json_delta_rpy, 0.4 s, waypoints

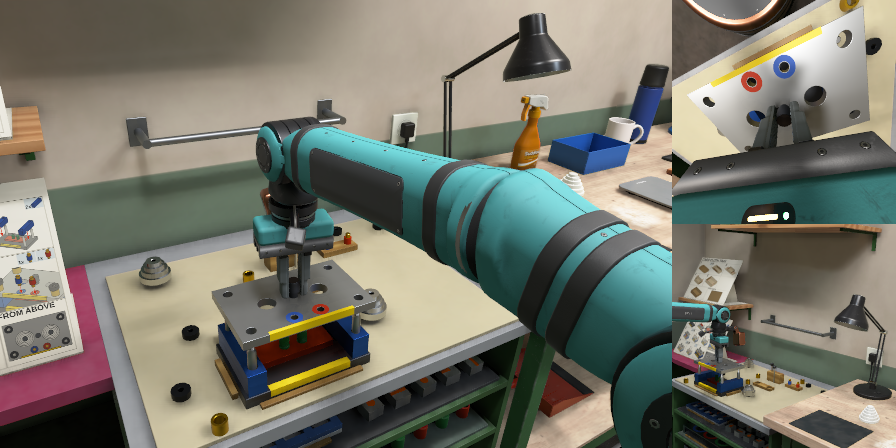R 469 -140 153, 0 0 -100, 51 86 0, 18. Camera 8 333 601, 56 -69 -45, -77 -64 4

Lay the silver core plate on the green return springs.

{"arm": {"position": {"x": 0.2, "y": 0.1, "z": -8.2}, "grip": 0.00}}
